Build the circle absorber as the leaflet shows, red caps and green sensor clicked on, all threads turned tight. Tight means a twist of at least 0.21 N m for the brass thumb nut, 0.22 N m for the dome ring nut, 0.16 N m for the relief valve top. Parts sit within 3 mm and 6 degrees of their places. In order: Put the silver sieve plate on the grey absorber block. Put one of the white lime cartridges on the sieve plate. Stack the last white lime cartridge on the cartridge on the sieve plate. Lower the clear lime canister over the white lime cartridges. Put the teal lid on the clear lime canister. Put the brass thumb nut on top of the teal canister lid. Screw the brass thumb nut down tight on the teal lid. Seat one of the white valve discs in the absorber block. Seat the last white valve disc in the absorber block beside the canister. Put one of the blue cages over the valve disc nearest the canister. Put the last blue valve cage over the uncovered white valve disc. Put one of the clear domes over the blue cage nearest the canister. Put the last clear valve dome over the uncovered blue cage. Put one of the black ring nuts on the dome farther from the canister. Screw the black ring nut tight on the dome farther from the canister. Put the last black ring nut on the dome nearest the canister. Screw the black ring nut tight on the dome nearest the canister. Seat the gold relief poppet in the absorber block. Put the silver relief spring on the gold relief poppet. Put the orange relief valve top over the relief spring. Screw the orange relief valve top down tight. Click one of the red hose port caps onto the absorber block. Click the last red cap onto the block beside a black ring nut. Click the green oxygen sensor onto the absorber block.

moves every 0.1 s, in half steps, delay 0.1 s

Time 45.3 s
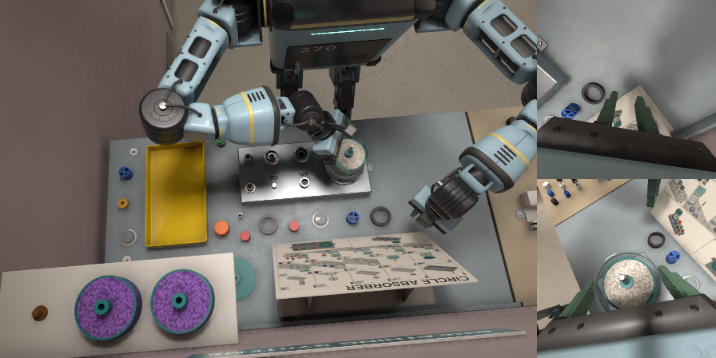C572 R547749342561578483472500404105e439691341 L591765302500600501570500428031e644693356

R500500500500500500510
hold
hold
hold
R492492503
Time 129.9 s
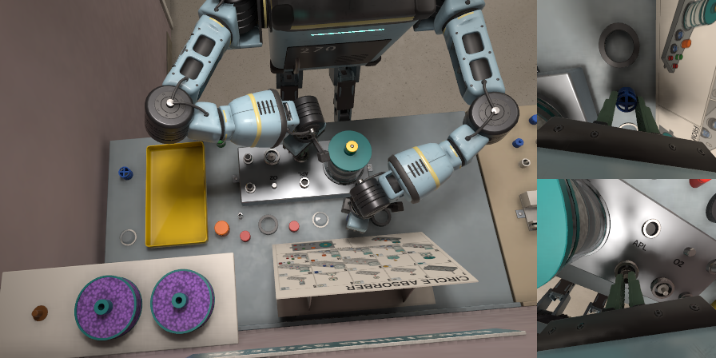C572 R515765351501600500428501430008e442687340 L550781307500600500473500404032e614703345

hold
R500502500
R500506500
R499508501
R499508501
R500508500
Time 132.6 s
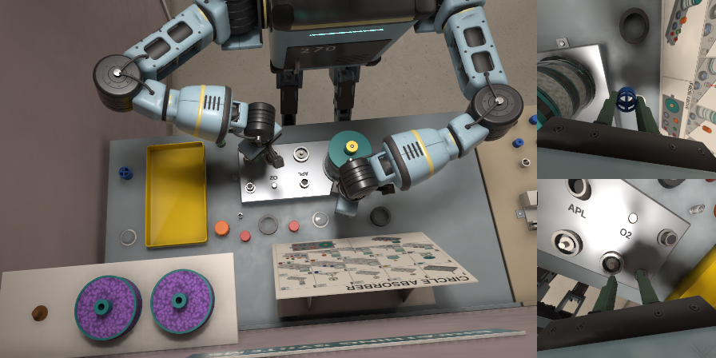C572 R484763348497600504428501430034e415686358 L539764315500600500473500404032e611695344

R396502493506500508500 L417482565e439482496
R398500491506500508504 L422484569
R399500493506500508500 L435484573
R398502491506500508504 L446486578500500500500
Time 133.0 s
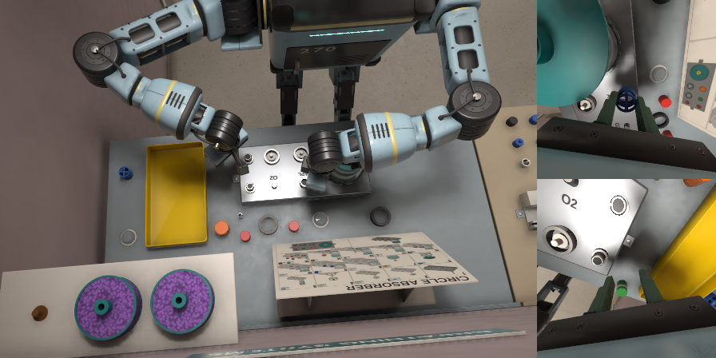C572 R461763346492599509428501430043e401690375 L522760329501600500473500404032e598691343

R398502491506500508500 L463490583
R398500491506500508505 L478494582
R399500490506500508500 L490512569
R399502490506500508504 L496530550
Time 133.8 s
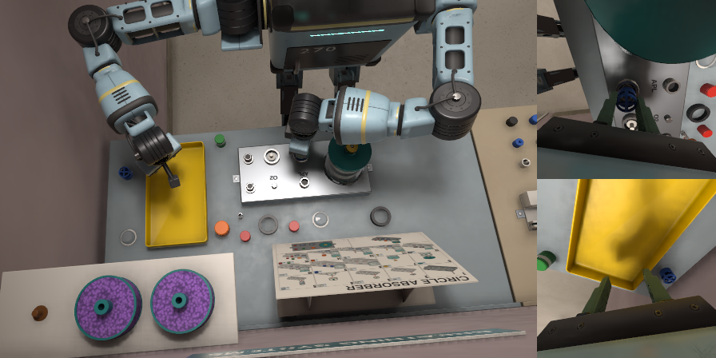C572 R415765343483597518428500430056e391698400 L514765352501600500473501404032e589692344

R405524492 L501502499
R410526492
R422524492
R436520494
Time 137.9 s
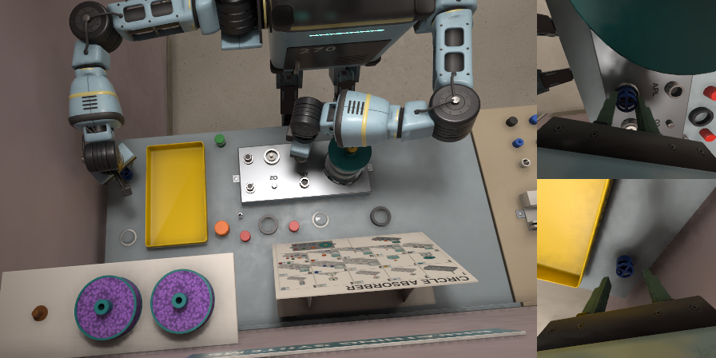C572 R385773340482597518428500430056e391700405 L515768352500600500473500404032e590694343

L495502503
L497502500
L501502499
hold
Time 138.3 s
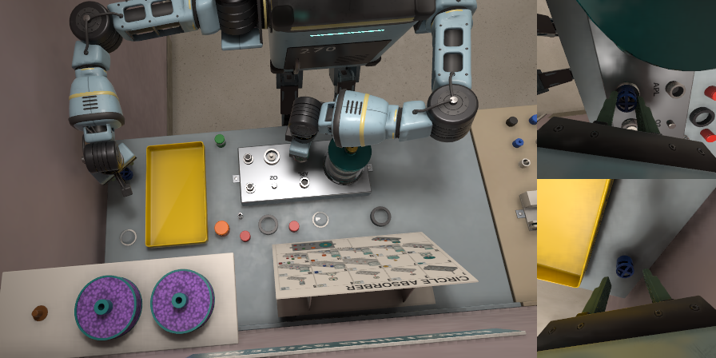C572 R386773340482597518428500430056e391700405 L515769352501600499473500404032e589694344

hold
hold
L499502499
L499506499
L500510500
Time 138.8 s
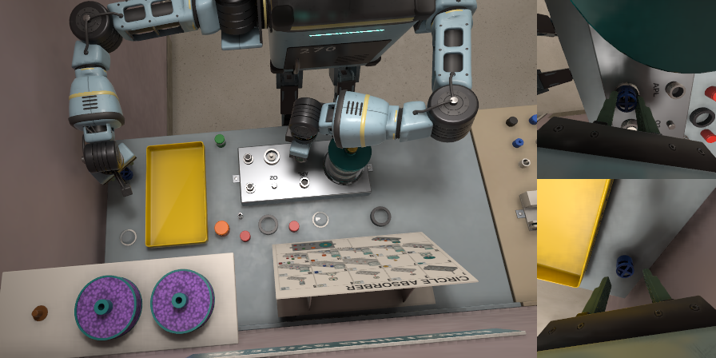C572 R385773340482597518428500430056e391700405 L515769352501600500473500404032e589695344

L500510500
L500508500
L500500500
hold
hold
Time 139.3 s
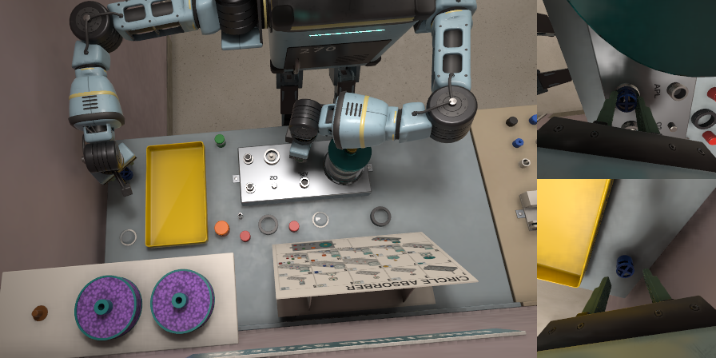C572 R386773340482597518428500430056e391700405 L515770352500600500473500404032e589696344

hold
hold
hold
L500500500500500500511
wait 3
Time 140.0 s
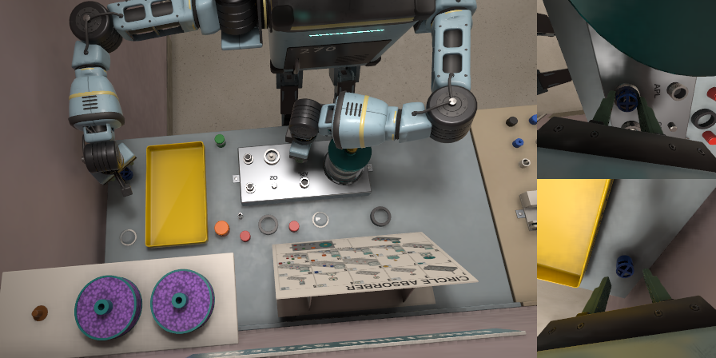C572 R385773340482597518428500430056e391700405 L515770352501600500473500404043e589696344

hold
R500508500 L501486499
R500518500500500500493 L501470496
R500522503 L504460487
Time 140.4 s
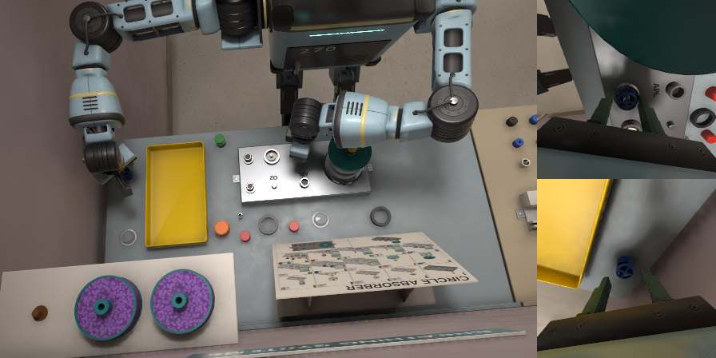C572 R385774340482597518428500430055e391700404 L515768352501600500473500404043e589695343

R500522503500500500497 L507460474501500499504
R500518500 L514470451
R500512500500500500477 L520484432500500500506
R500506500 L525498418
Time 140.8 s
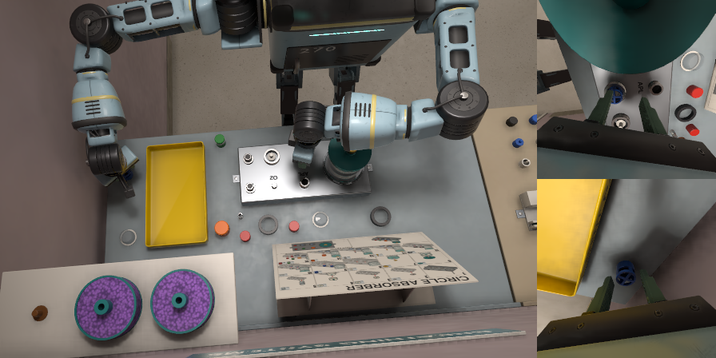C572 R385778340482597518428500430039e391700403 L517761344501600500473500404052e592691343

L526508411500500500506
L527516406
R500502500500500500492 L526520408500500500505
L525526415
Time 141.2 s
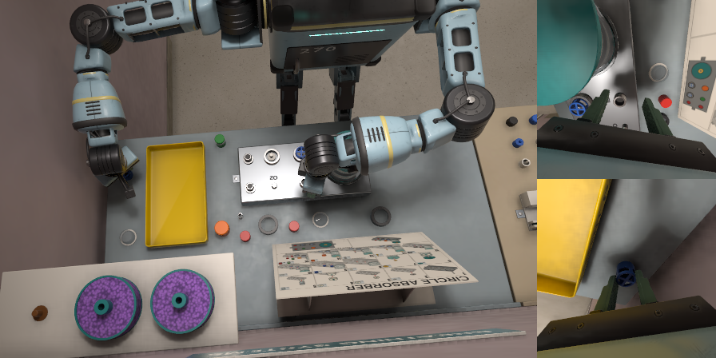C572 R385778341482597518428500430031e391700403 L523763324501600500473501404064e596694343

L521532425
L515538441
L510544458
L507538477
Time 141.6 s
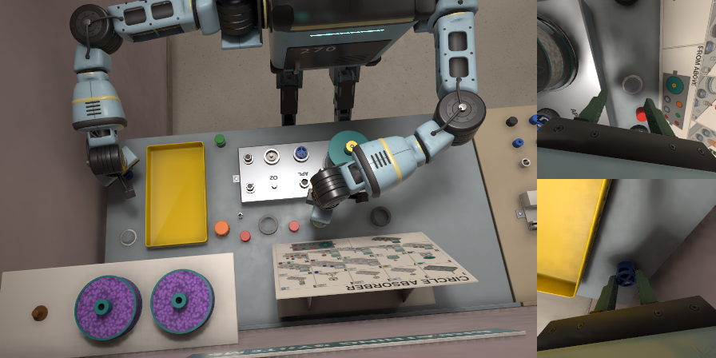C572 R386778341482597518428500430031e391700403 L527771309501600501473501404064e595699343

L504528490
L501518496
hold
hold
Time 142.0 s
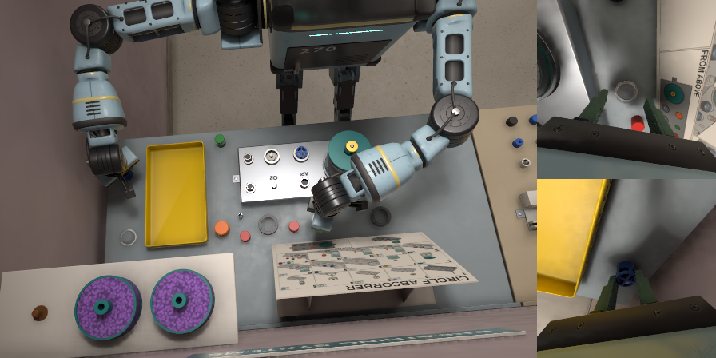C572 R386778340482597518428500430031e391700403 L528776306501600500473501404064e593703343

hold
hold
R501484501 L500512500500500500497
R504464501 L497524500501500501492
R517452502 L499528501
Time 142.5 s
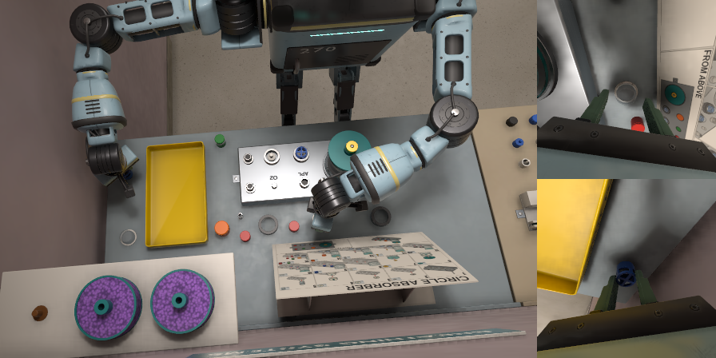C572 R386776341482597518428500430031e391700404 L528778306501600500473501404056e593704343

R533450502 L500526500
R551458503500502500500 L500520500
R567468506500506500500 L500514500500500500473
R583476507500510500500
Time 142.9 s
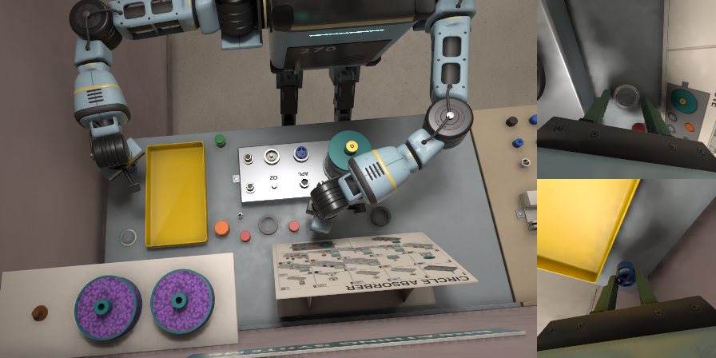C572 R395766341482597518428499431031e391700406 L528783307500600501473501404049e592707344

R592484508501512499500
R600492509501514499500
R601494510499518499500
R602492509499518499500
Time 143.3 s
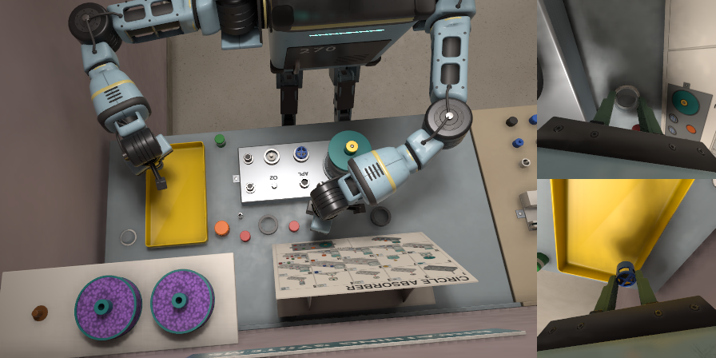C572 R415763343484597520421499438031e391699402 L528783307500600501473501404038e592708344

R602492509501518499500
R602492509501518499500e514480443
R602494509501518499500e521478438
R602492509499520499500
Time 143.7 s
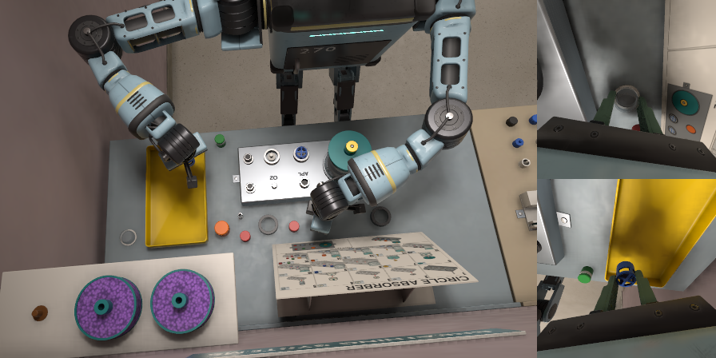C572 R438761345487597522413500450031e394696391 L528783307500600501473501404038e592708344

R601494510500520497500
R601492510500518497500 L500502500
R602492509500518500500
R604492507500518500500e551482422
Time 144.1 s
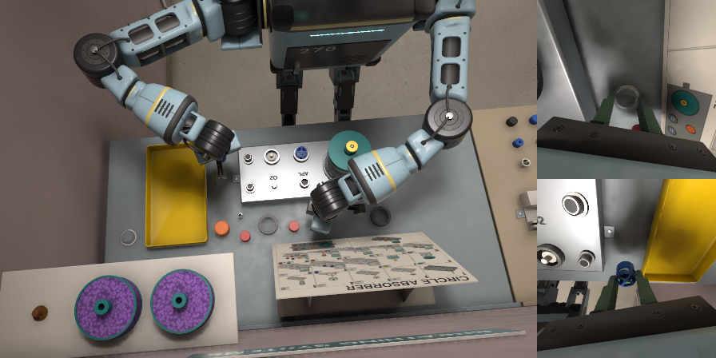C572 R461759348491597523407500463031e400693377 L528783307500600501473501404038e592708344

R602494509500518497500e558480426
R600496509500514497500
R594498509501508499500
R578504506500504500500
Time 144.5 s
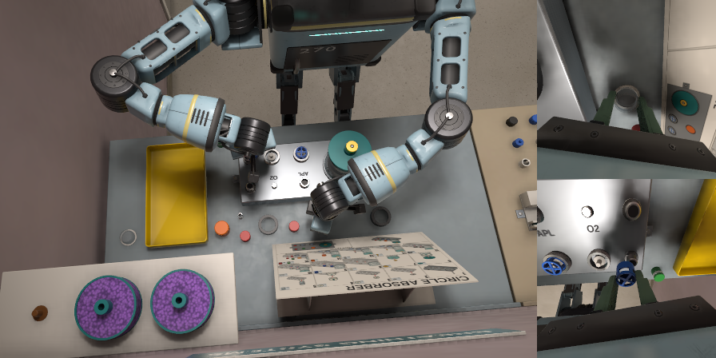C572 R483758350494597525404501473031e413690360 L528783306500600501473501404038e592708344

R558512504499502499500
R531520501
R510522501
R500516500
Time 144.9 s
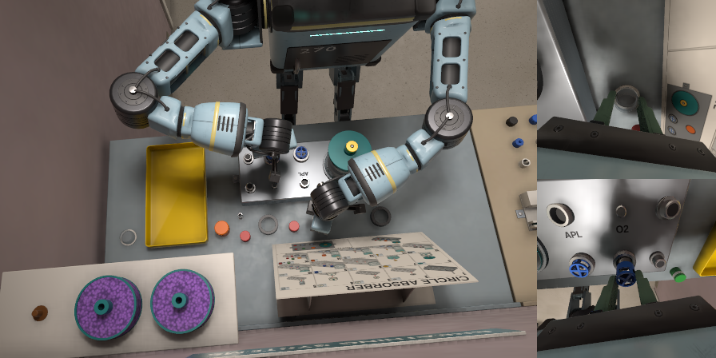C572 R494761350494597524403501475031e423691350 L528783306500600501473501404038e592708344

R499508499
hold
hold
R500500500
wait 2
R500502500
R499504499
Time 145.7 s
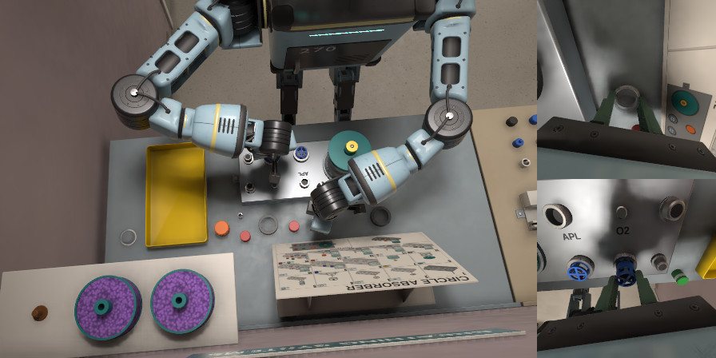C572 R494763350494597524403501475031e423692350 L528783306500600501473501404038e592708344

R499508499
R500510500
R500510500
R500510500
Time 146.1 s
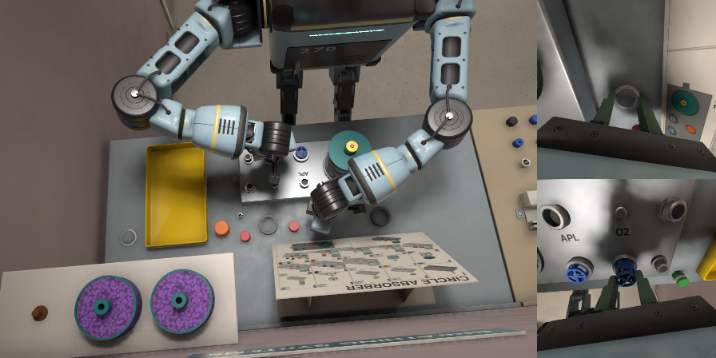C572 R494765350494597524403501475031e423693350 L528783307500600501473501404038e592708344

R500510500
R500512500e501498499
R500512500
R500510500
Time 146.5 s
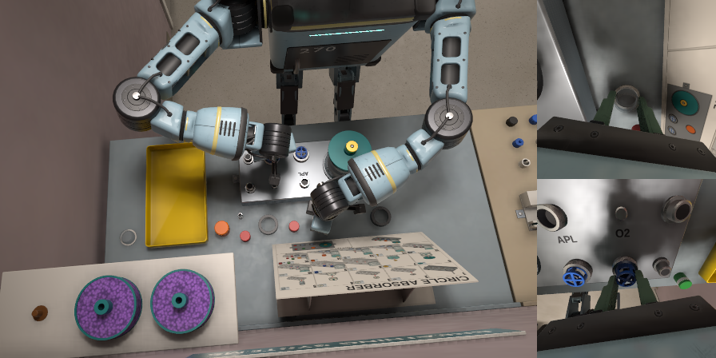C572 R494767350495597524403501475031e424694350 L528783307500600501473501404038e592708344

R500508500
hold
hold
R500502500500502500511
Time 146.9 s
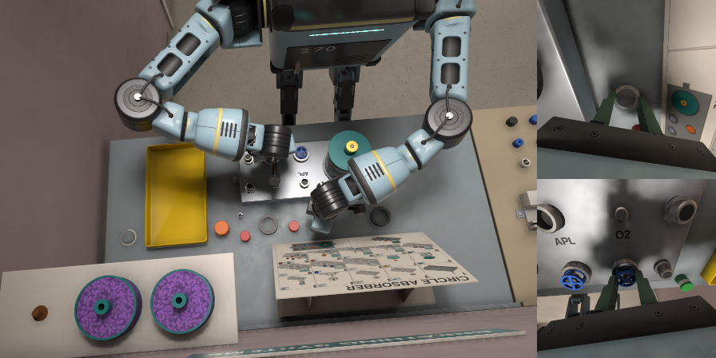C572 R494768350494597524403501475031e424694349 L528783307500600501473501404038e592708344

hold
hold
hold
R500490500
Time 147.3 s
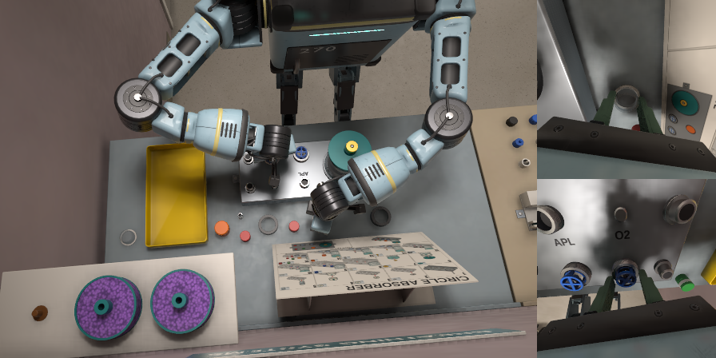C572 R494769350495597524403501475042e424694349 L528783307500600501473501404038e592708344

R499474499
R487466491 L499492501
R464470481 L499474501
R440484468500500500504 L496452510
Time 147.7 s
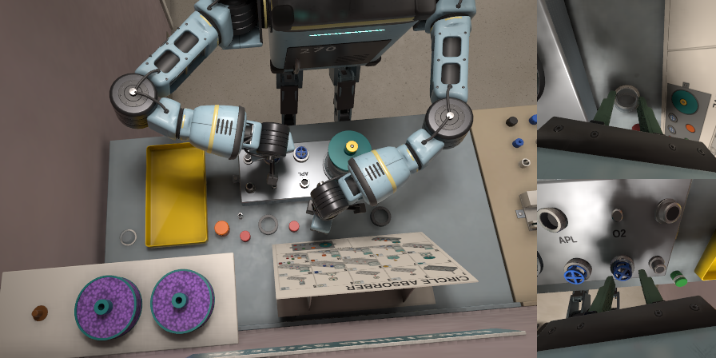C572 R492763349495597524403501475042e422692351 L528782307500600501473501404038e592707344

R421498456499500499500 L491440525
R411506452496500499503 L487436539
R410510451493500499500e453502552 L482442556
R411510450493500499503e460500548 L478452572e508458500
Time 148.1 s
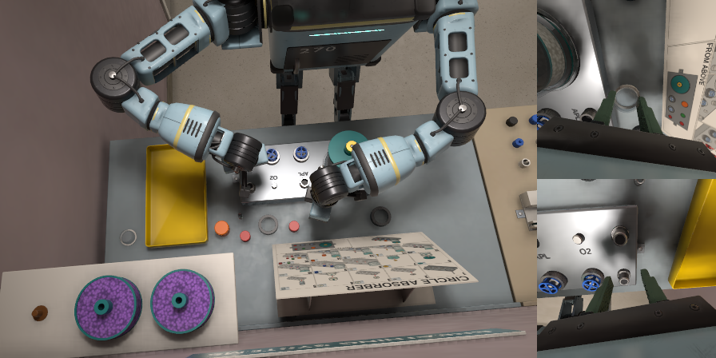C572 R474763339496597522403502476049e411693361 L526769313500600501473501404038e595700343

R411508450492500500500e464504546 L476460583
R411508450490500499500e470508543 L474464589
R411510450491500498500e475508540 L471468592500500500500
R411508450493500499505 L472474591
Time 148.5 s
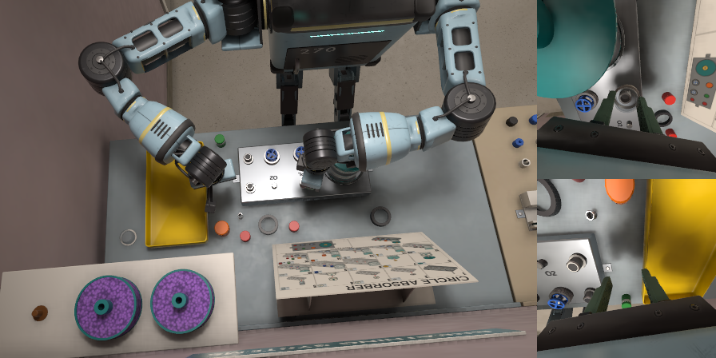C572 R454765328497599516403501476052e403693371 L520760332500600500473500404038e596692343

R411510450492500500500 L474484586
R412512451492500500503 L478504572
R411506450490500499500 L483518552
R411508450491500498500 L490530532
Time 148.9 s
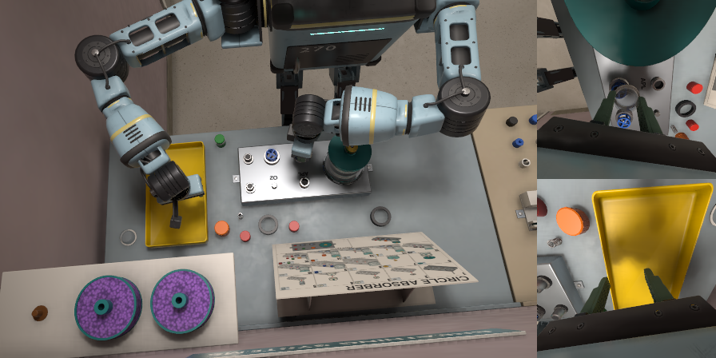C572 R434767317498599510403501475060e400695377 L515758349500600500473500404038e591688344

R411510450491500498500 L496530513
R412508448491500498503e503498494 L500522503
R412508448493500499500 L501512499
R414508449493500499500 L501504499
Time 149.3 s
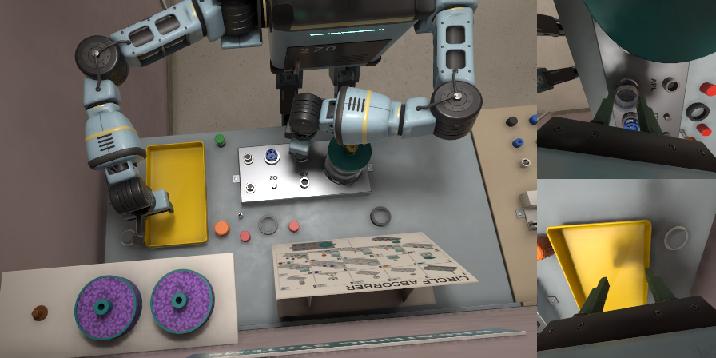C572 R414769306501600504403502475063e399696378 L514764352500600501473501404038e589692344

R414508452494500500500
R423514457496500502500
R437520465497500500500
R456524477
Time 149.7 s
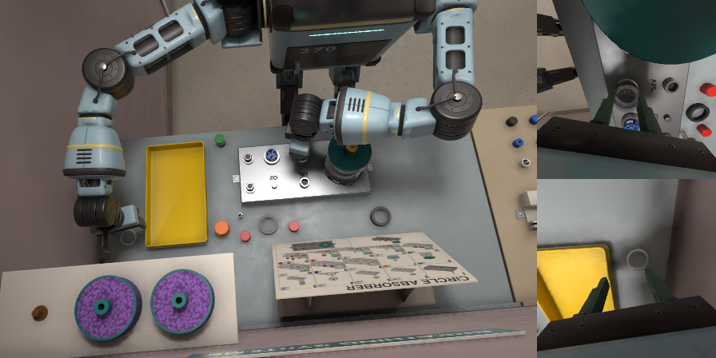C572 R396771296501600500403501475063e403698371 L514764352500600500473500404038e589692344

R475526489
R490520496
hold
hold
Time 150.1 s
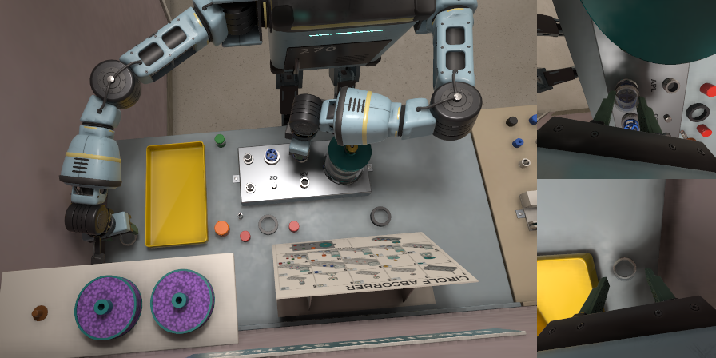C572 R391775294501600500403501475063e407701367 L514764352500600500473501404038e589692344

hold
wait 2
L500502500
L500504500
L501506499
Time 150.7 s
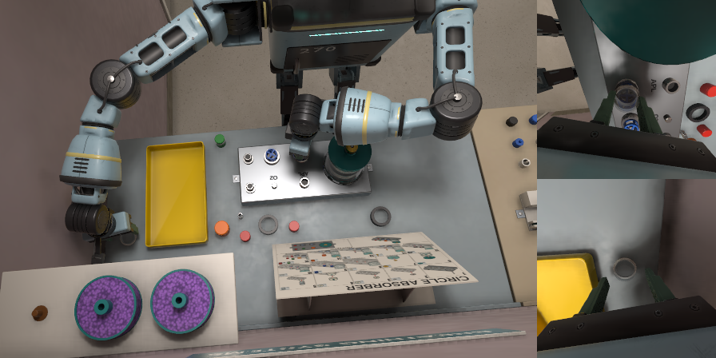C572 R391775294501600500403501475063e406701367 L514764352500600500473501404038e590692344

L501508499
L500510500
L500510500
L500510500
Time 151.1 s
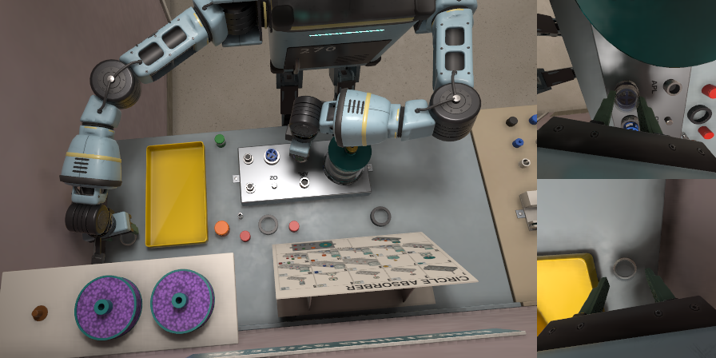C572 R391775294501600500403501475063e406701367 L514766352500600500473501404038e589693344

L500510500
L500510500
L500512500
hold
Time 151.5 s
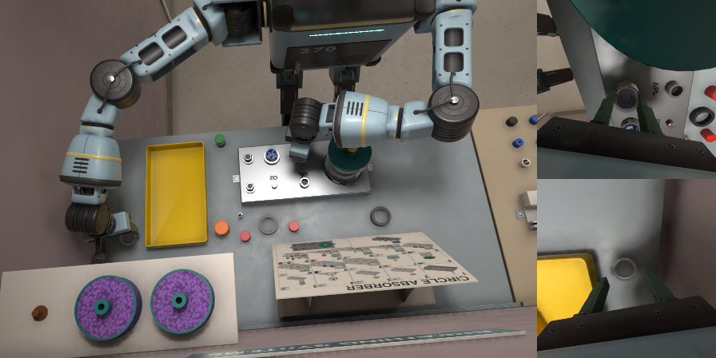C572 R391775294501600500403501475063e406701367 L515768352500600500473501404038e589695344

hold
hold
L500502500500500500512
hold
hold
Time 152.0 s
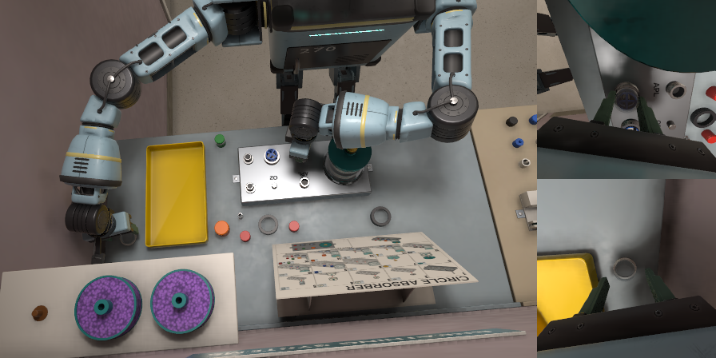C572 R391775294501600500403501475063e406701367 L515769352500600501473501404039e589695344

hold
R501506496500500500497 L500488500
R504516493 L500468500
R505524494499500501496 L500454492
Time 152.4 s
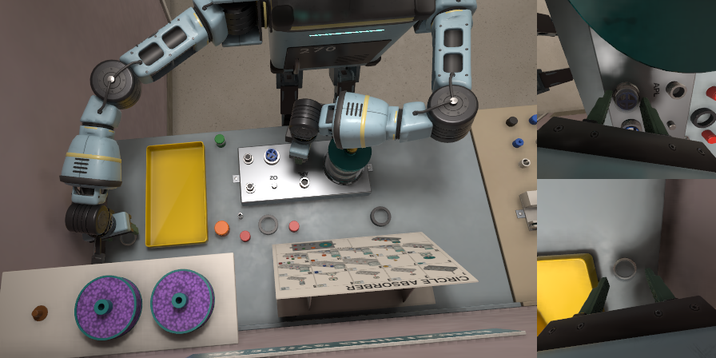C572 R391776293501600500403501475060e407702366 L515768352500600501473501404050e589695344

R503526497 L500450479
R501524499500498500497 L502460459501494499504
R501518499e507502493 L504482436501486499500
R500510500500500500475 L510498423500478500507
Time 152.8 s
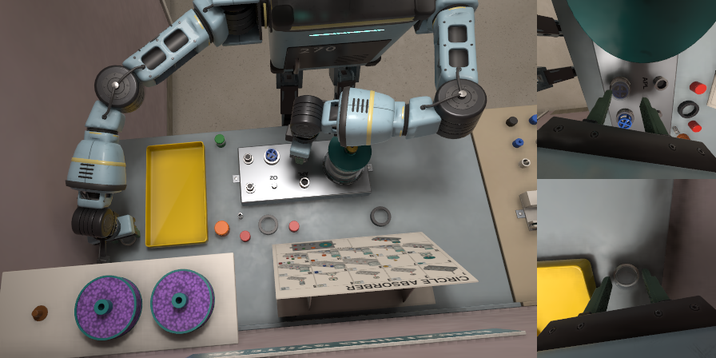C572 R392781293500600500403500475053e408704365 L515759347501600501475501403050e591690344

L521504425500468500500
L532506432500460500504
R500500500 L543506437499456499500
L556508443497454500504
